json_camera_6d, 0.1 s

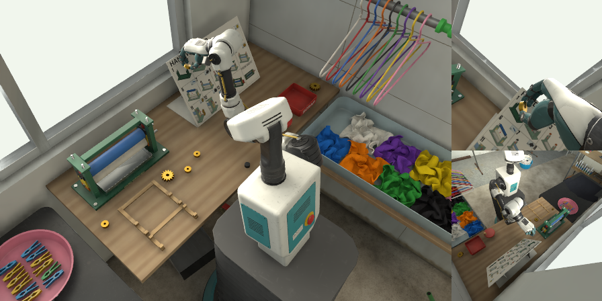R -137 -320 1490, -29 46 84, -82 -58 3, 17, tips 15 32 123, 23 66 125, 5 63 125, -10 43 56, -22 42 50. Base. Camera 1255, 0 -62 -78
{"arm": {"position": [-0.137, -0.320, 1.490], "rotation": [-0.499, 0.678, -0.539, -0.817, -0.575, 0.033], "gripper": 0.017, "thumb": [0.015, 0.032, 0.123], "index": [0.023, 0.066, 0.125], "middle": [0.005, 0.063, 0.125], "ring": [-0.010, 0.043, 0.056], "little": [-0.022, 0.042, 0.050]}, "base": [0.000, 0.000, 0.000]}

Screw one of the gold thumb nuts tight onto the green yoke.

{"arm": {"position": [-0.137, -0.319, 1.489], "rotation": [-0.500, 0.678, -0.539, -0.817, -0.576, 0.033], "gripper": 0.002, "thumb": [0.017, 0.052, 0.116], "index": [0.022, 0.053, 0.121], "middle": [0.005, 0.053, 0.120], "ring": [-0.010, 0.043, 0.056], "little": [-0.022, 0.042, 0.050]}, "base": [0.002, 0.006, 0.113]}
